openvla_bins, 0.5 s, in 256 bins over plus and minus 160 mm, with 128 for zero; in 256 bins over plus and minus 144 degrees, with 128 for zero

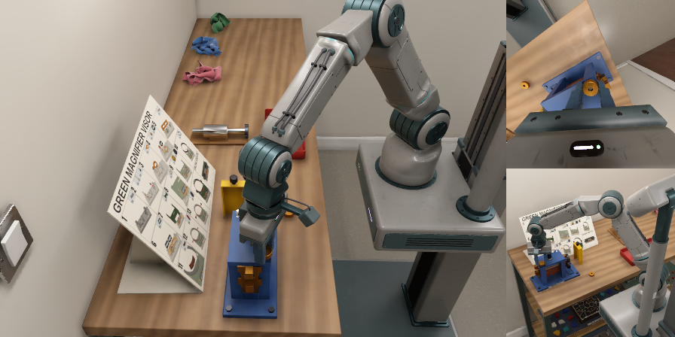R 22 161 828, 1 76 65, -45 58 -68, 29. Base. Camera 1684, -2 -76 -65

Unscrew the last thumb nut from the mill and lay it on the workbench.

128 128 128 128 110 113 102 128 128 128
